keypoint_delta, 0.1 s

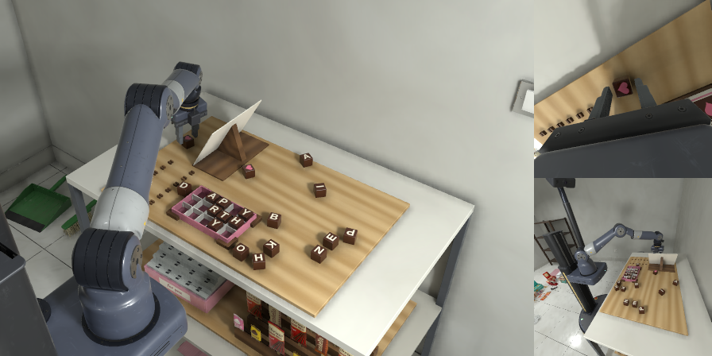R -241 1038 1469, -10 99 11, 76 1 65, 43. Base. Camera 1085, 0 63 77, 100 0 0

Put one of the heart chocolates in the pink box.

R500500500513501510488501489 B500500500
